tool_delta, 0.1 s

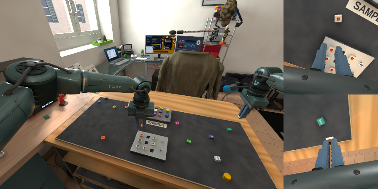R 495 387 427, 0 100 0, 27 0 96, 5. L -4 416 388, -1 100 -1, 100 1 -8, 18. Base. Camera 496, 0 53 85, 100 0 0

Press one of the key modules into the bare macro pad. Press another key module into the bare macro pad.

R500500500500500500495 L537504514500501484500 B500500500
